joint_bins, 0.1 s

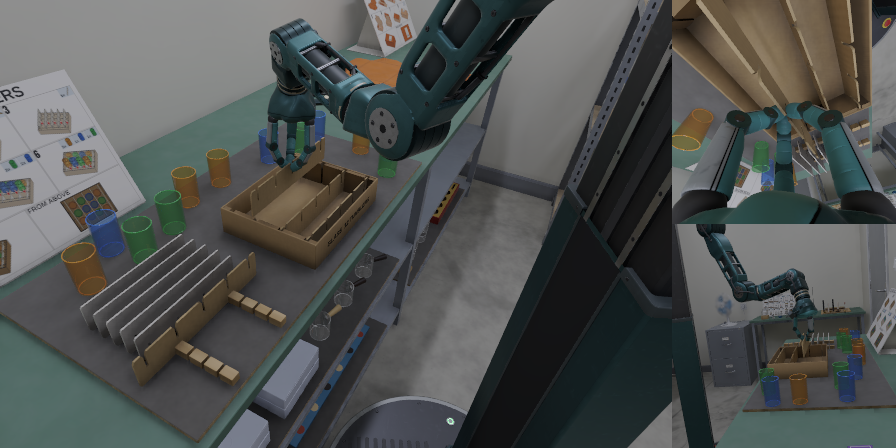R joints 48 20 85 -16 -78 -143, 367 -339 132, 4 16 -99, -9 98 16, 0, tips 0 -7 151, 9 5 152, -6 3 152. Torso joints 812. Base. Camera 259 427 569, 1 -79 -61, -100 -5 5

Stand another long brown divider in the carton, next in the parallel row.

128 129 127 127 128 128 1 128 128 128 128 128 128 128 128 128 128 128 128 128
